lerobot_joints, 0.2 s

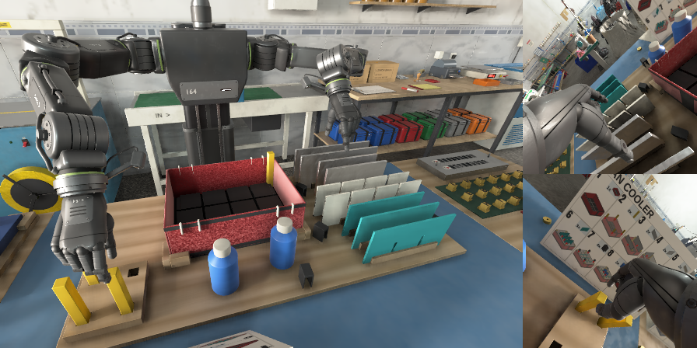R joints 97 31 -115 60 85 -43 37, 714 -235 150, 0 1 -100, 100 0 0, 21, tips 12 16 104, 13 63 105, 6 37 62, -8 34 55, -18 32 50. L joints 75 73 -70 123 61 -73 52, 494 283 208, 0 0 -100, -100 0 0, 61, tips 13 11 103, 13 -89 104, 5 -37 62, -8 -34 56, -18 -33 50. Torso joints 731. Base. Camera 1034 -86 482, -82 25 -52, 28 96 1
{"right_j1.pos": 97.4, "right_j2.pos": 31.1, "right_j3.pos": -115.0, "right_j4.pos": 60.0, "right_j5.pos": 84.8, "right_j6.pos": -42.9, "right_j7.pos": 37.0, "right_grip.pos": 26, "right_thumb_x.pos": 12.3, "right_thumb_y.pos": 16.3, "right_thumb_z.pos": 104.4, "right_index_x.pos": 12.9, "right_index_y.pos": 62.7, "right_index_z.pos": 105.1, "right_middle_x.pos": 5.6, "right_middle_y.pos": 36.5, "right_middle_z.pos": 62.3, "right_ring_x.pos": -8.0, "right_ring_y.pos": 34.2, "right_ring_z.pos": 55.0, "right_little_x.pos": -18.1, "right_little_y.pos": 32.4, "right_little_z.pos": 50.0, "left_j1.pos": 74.9, "left_j2.pos": 73.2, "left_j3.pos": -69.9, "left_j4.pos": 123.4, "left_j5.pos": 60.9, "left_j6.pos": -73.0, "left_j7.pos": 52.0, "left_grip.pos": 76, "left_thumb_x.pos": 12.7, "left_thumb_y.pos": 10.6, "left_thumb_z.pos": 103.2, "left_index_x.pos": 12.9, "left_index_y.pos": -88.9, "left_index_z.pos": 103.9, "left_middle_x.pos": 5.0, "left_middle_y.pos": -36.8, "left_middle_z.pos": 62.3, "left_ring_x.pos": -8.5, "left_ring_y.pos": -33.8, "left_ring_z.pos": 55.8, "left_little_x.pos": -18.1, "left_little_y.pos": -33.2, "left_little_z.pos": 49.9, "t1.pos": 730.9, "forward.pos": 0.0, "left.pos": 0.0, "turn_left.pos": 0.0}

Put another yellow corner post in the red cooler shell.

{"right_j1.pos": 95.4, "right_j2.pos": 30.5, "right_j3.pos": -115.1, "right_j4.pos": 59.2, "right_j5.pos": 83.3, "right_j6.pos": -41.1, "right_j7.pos": 38.1, "right_grip.pos": 26, "right_thumb_x.pos": 12.1, "right_thumb_y.pos": 16.4, "right_thumb_z.pos": 104.4, "right_index_x.pos": 12.8, "right_index_y.pos": 63.0, "right_index_z.pos": 104.9, "right_middle_x.pos": 5.7, "right_middle_y.pos": 36.6, "right_middle_z.pos": 61.7, "right_ring_x.pos": -8.0, "right_ring_y.pos": 34.2, "right_ring_z.pos": 54.3, "right_little_x.pos": -17.7, "right_little_y.pos": 32.6, "right_little_z.pos": 49.3, "left_j1.pos": 74.9, "left_j2.pos": 73.2, "left_j3.pos": -69.9, "left_j4.pos": 123.4, "left_j5.pos": 60.9, "left_j6.pos": -73.0, "left_j7.pos": 52.0, "left_grip.pos": 75, "left_thumb_x.pos": 12.6, "left_thumb_y.pos": 10.4, "left_thumb_z.pos": 103.3, "left_index_x.pos": 13.3, "left_index_y.pos": -89.1, "left_index_z.pos": 104.2, "left_middle_x.pos": 4.8, "left_middle_y.pos": -36.3, "left_middle_z.pos": 63.1, "left_ring_x.pos": -8.5, "left_ring_y.pos": -33.9, "left_ring_z.pos": 55.7, "left_little_x.pos": -17.9, "left_little_y.pos": -33.3, "left_little_z.pos": 49.9, "t1.pos": 731.0, "forward.pos": -0.1, "left.pos": -0.1, "turn_left.pos": 0.0}
